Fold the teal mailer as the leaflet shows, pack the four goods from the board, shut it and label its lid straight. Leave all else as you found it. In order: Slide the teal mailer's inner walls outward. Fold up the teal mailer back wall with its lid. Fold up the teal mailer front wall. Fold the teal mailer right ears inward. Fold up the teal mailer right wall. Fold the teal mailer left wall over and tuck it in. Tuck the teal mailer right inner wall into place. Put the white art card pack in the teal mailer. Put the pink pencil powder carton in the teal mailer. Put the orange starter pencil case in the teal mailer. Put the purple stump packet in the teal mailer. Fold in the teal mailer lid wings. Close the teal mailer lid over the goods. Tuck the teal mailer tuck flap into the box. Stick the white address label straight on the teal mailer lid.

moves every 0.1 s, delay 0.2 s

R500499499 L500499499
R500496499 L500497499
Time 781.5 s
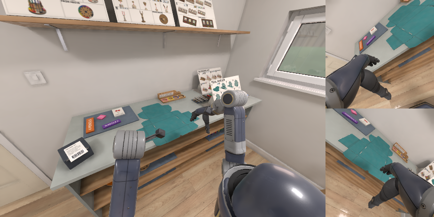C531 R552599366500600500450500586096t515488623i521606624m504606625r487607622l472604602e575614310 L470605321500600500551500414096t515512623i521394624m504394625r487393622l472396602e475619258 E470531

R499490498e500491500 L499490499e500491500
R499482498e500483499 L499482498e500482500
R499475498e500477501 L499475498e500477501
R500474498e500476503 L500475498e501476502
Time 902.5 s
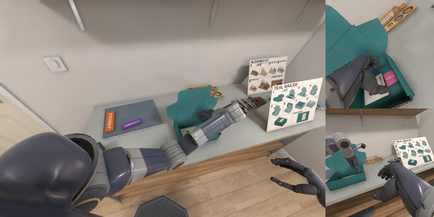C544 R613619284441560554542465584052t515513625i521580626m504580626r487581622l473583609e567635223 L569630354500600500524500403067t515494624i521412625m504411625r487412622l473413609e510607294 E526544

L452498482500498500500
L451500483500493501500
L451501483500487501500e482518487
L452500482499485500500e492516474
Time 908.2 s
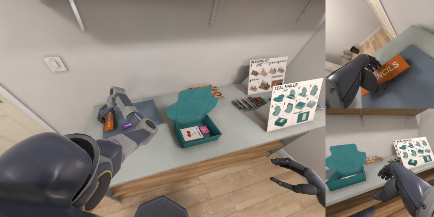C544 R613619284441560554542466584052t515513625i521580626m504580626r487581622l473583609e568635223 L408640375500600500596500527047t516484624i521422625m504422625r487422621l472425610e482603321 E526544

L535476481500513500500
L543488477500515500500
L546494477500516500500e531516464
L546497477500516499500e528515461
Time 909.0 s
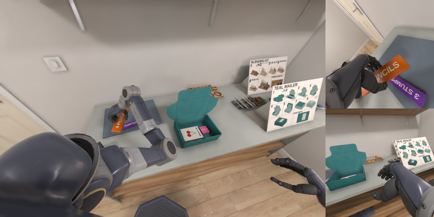C544 R613619284441560554542466584052t515513625i521580626m504580626r487581622l473583609e568635223 L439627360500600500599500489047t516484624i521422626m504422625r488422622l472426610e502611299 E526544

L546498477500515499500
L546498477499516499500
L546498478499516500500
L546498478499515500500e498507465
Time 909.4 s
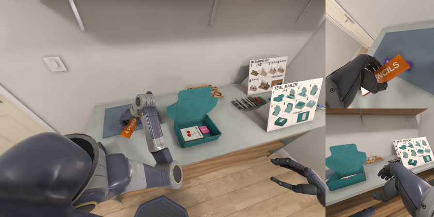C544 R613619284441560554542466584052t515513625i521580626m504580626r487581622l473583609e568635223 L459626350500600501594500466047t516484624i521422626m504422625r488423622l472426610e506618280 E526544

L546498477499515499500e505499463
L546498477499515499500e505496464
L546498478500515499500e506493464
L546498481500515499500e504493469
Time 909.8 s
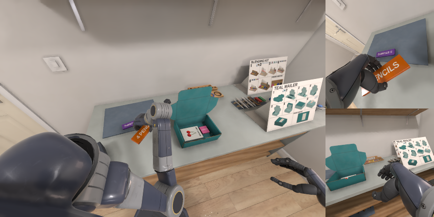C544 R613619284441560554542465584052t515513625i521580626m504580626r487581622l473583609e568635223 L480626340500600500583500444047t516484624i521422626m504422625r488423622l472426610e505621264 E526544

L547499484499516500500e501496477
L549500493499516500500t499483497e503495488
L550500502500515499500e508493496
L549501511500515499500e512491503
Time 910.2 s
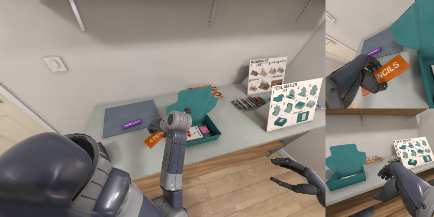C544 R613619284441560554542465584052t515513625i521580626m504580626r487581622l473583609e568635224 L501625332499600500568500426047t516484624i521422626m504422625r488423622l472426610e506619250 E526544

L547502516500516500500e513490508
L546502519500516499500e514488510
L546502519500516499500
L546502519500515499500
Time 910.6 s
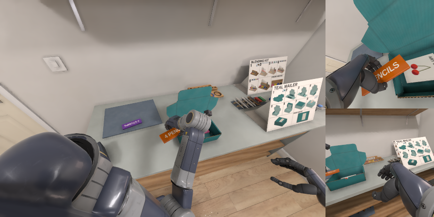C544 R613619284441560554542466584052t515513625i521580626m504580626r487581622l473583609e568635223 L523626337499600500549500413047t515484624i521422626m504422625r488422622l472426610e510615251 E526544

L546502519501514499500e511491519
L546502520501511499500e512488521
L542502518500506499500e514483520
L526501511e510488512
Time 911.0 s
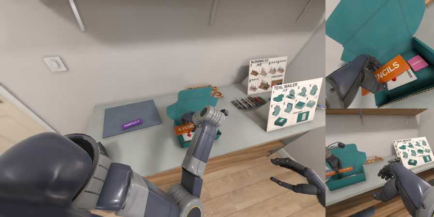C544 R613619284441560554542466584052t515513625i521580626m504580626r487581622l473583609e568635223 L544627346499600500528500404047t515484624i521422626m504422625r488422622l472426610e516610257 E526544

L508500504501501499500
hold
hold
hold
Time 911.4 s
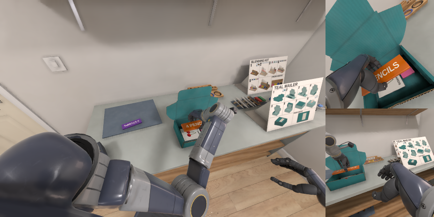C544 R613619284441560554542466584052t515513625i521580626m504580626r487581622l473583609e567635223 L553628350500600500525500403047t515484624i521422626m504422625r488422622l472426610e520605262 E526544

hold
L498500500
L497499500
hold
hold
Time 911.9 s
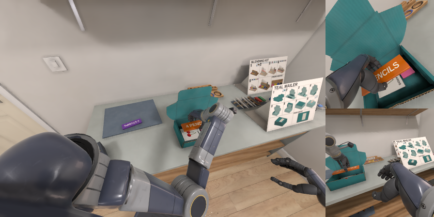C544 R613619284441560554542466584052t515513625i521580626m504580626r487581622l473583609e568635223 L553628350500600500524500403047t515484624i521422626m504422625r488422622l472426610e520606262 E526544

hold
L499515500
L498530501500501500500
L498536500
L498534500
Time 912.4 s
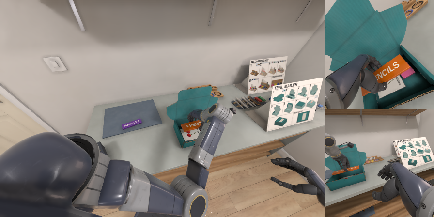C544 R613619284441560554542465584052t515513625i521580626m504580626r487581622l473583609e568635223 L553630350500600500525500403047t515484624i521422626m504422625r488422622l472426610e519607262 E526544

L499526499
L499516500t500487498i499507499m501504499r500502500
L499507499t500496500i500502500m500501500r500501500
L499502499t500501500i500499500m500499500r500499500l500499500
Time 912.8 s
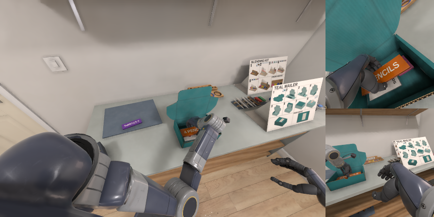C544 R613619284441560554542466584052t515513625i521580626m504580626r487581622l473583609e568635223 L553645350500600500524500403047t515484624i521422626m504422625r488422622l472426610e514613262 E526544

Lt500502500i500498500m500498500r500498500l500497500
L499500500t500503500i500497500m500497500r500496500l500496500
Lt500504500i500496500m500496500r500495500l500495500
Lt500507500i500491500m500491500r500492500l500490500
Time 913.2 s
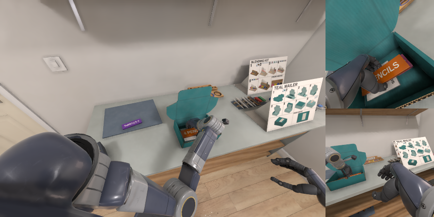C544 R613619284441560554542465584052t515513625i521580626m504580626r487581622l473583609e568635223 L553647350500600500524500403051t515486625i521421626m504421625r488421622l473425610e514613262 E526544

Li500491500m500491500
L498487499i500496500m500492500e505493498
L499467498l500497499
L497455495m500501500l500497499
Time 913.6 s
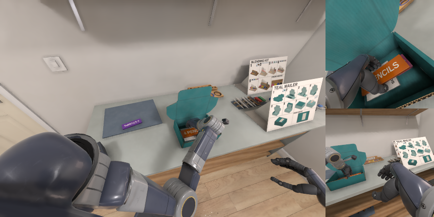C544 R613619284441560554542466584052t515513625i521580626m504580626r487581622l473583609e568635223 L553647350500600500524500403065t515493625i521412626m504413625r488413622l472414610e514613262 E526544

L491454493i500501500m500503500
L480464490m500503500l500499500
L466479486
L456492483e487514484
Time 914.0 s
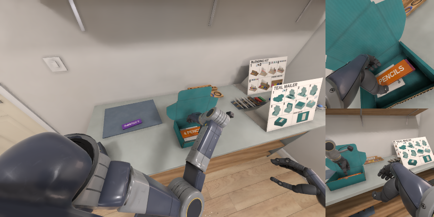C544 R613619284441560554542465584052t515513625i521580626m504580626r487581622l473583609e567635223 L552630349500600500524500403068t515494625i521412626m504411625r488412622l472410609e518608261 E526544

L454498482499498500500
L454500482500497500500
L454500482500497501500
L453500483499497501500
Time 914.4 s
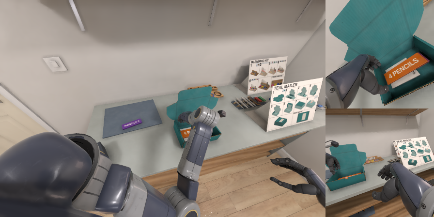C544 R613619284441560554542465584052t515513625i521580626m504580626r487581622l473583609e568635223 L533625341501600500525500403067t515494625i521412626m504412625r488412622l472410609e510616253 E526544

L453500485499497500500
L453501493500497500500e483512497
L453503504500497501500e489508504
L454504514500497501500e495506512
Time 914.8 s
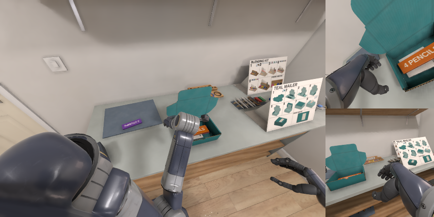C544 R613619284441560554542465584052t515513625i521580626m504580626r487581622l473583609e568635224 L512625334501600500529500404067t515494625i521412626m504412625r488412622l473410609e501623250 E526544

L456504521500497500500
L458504524500497500500
L458504524500497500500
L457505523500497500500
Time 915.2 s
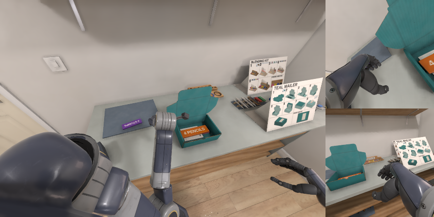C544 R613619284441560554542466584052t515513625i521580626m504580626r487581622l473583609e568635224 L496626340500600500533500406067t515494625i521412626m504412625r488412622l473410609e500624255 E526544

L457505524500497500500
L458505524501497500500
L458505524501497500500e502494530
L458508523501497501500e500494530
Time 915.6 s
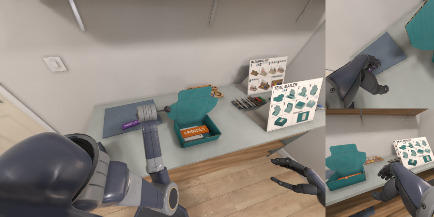C544 R613619284441560554542465584052t515513625i521580626m504580626r487581622l473583609e568635223 L475629352501600499537499407067t515494625i521412626m504412625r488412622l473410609e501623270 E526544

L459512523501497500500
L461515522501497500500
L461517522500497500500
L471513516500497500500
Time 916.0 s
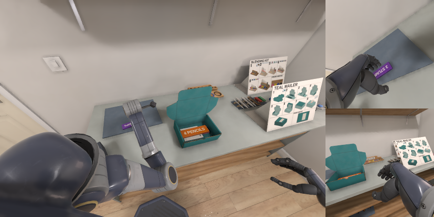C544 R613619284441560554542466584052t515513625i521580626m504580626r487581622l473583609e568635223 L459632361500600500541499409067t515494625i521412626m504412625r488412622l473410609e501621281 E526544

L488506507
L499501500501500501500
hold
L500499499
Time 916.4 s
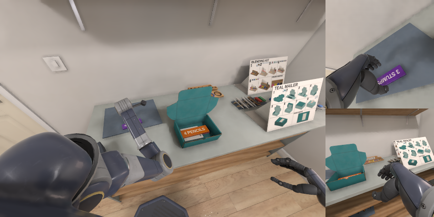C544 R613619284441560554542466584052t515513625i521580626m504580626r487581622l473583609e568635223 L448638368501600499544499410067t515494625i521412626m504412625r488412622l473410609e498621289 E526544

hold
hold
L500499500
hold
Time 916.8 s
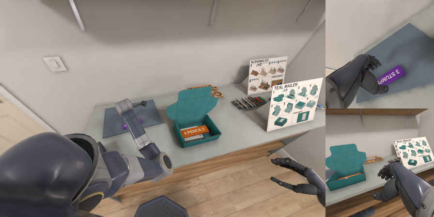C544 R613619284441560554542465584052t515513625i521580626m504580626r487581622l473583609e568635223 L448638368500600500544500410067t515494625i521412626m504412625r488412622l473410609e497621288 E526544

hold
L500502499
L501514499
L501526498500499500500
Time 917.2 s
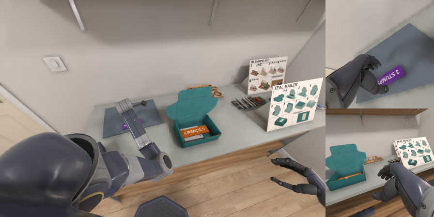C544 R613619284441560554542465584052t515513625i521580626m504580626r487581622l473583609e568635223 L448637368500600500544500410067t515494625i521412626m504412625r488412622l473410609e497621288 E526544

L500526498
L500518499t500496500i500503500m500504500r500504500l500504500e497504490
L500509500t500489500i500511500m500512500r500511500l500512500
L500504499t500489500i500511500m500512500r500511500l500512500
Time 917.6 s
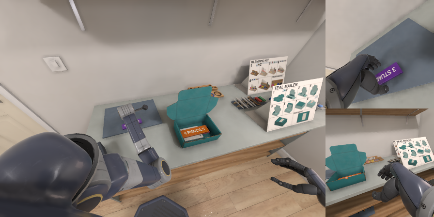C544 R613619284441560554542466584052t515513625i521580626m504580626r487581622l473583609e568635223 L448646368500600500545500411067t515494625i521412626m504412625r488412622l473410609e495624283 E526544

L499501499t500489500i500511500m500512500r500512500l500511500
Lt500490500i500512500m500511500r500511500l500505500
Lt500490500i500506500m500505500r500506500l500505500
Lt500502500i500507500m500500499r500502499l500505500
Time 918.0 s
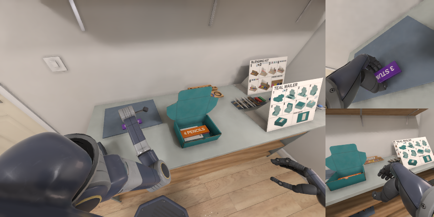C544 R613619284441560554542465584052t515513625i521580626m504580626r487581622l473583609e568635223 L449649368500600500545500411044t515483625i521423626m504425625r488425622l473424609e495625281 E526544

L499499499t500495499i500503499m500502499r500502499l500506500
L499490499t500488497i500506498m500505499
L499478499t501480496i500508498m500506499
L501464499t501482496
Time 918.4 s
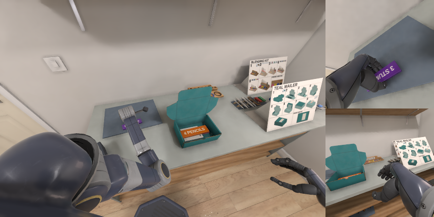C544 R613619284441560554542466584052t515513625i521580626m504580626r487581622l473583609e568635223 L449649368500600500545500411037t515482625i521429626m504429625r487430622l473431609e495625282 E526544

L505457496500501500500t500482496i499510498m500507498r500502500l500502500
L517464487500502500500
L529475477500503500500r500503499e514497485
L537486472500503500500e511503470
